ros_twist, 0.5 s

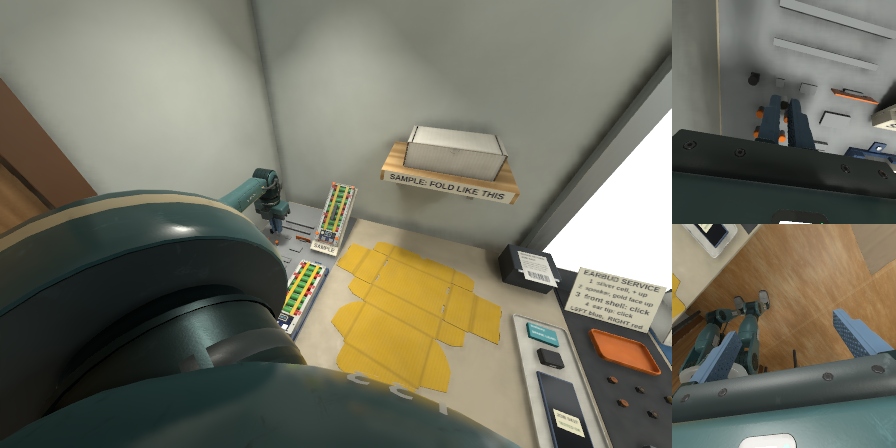R 284 -394 400, 0 0 -100, 0 -100 0, 110. L 348 660 50, 1 1 -100, 43 -90 0, 10. Base. Head 47 41. Camera 87 62 612, 51 55 -66, 73 -68 0

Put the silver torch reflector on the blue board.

right_twist: {linear: {x: 0.000, y: 0.000, z: 0.000}, angular: {x: 0.00, y: 0.00, z: 0.00}}
right_gripper: {position: 0.110}
left_twist: {linear: {x: -0.113, y: -0.178, z: 0.025}, angular: {x: 0.00, y: 0.00, z: 0.00}}
left_gripper: {position: 0.008}
cmd_vel: {linear: {x: 0.000, y: 0.000}, angular: {z: 0.000}}
head: {pan: 0.00, tilt: 0.00}
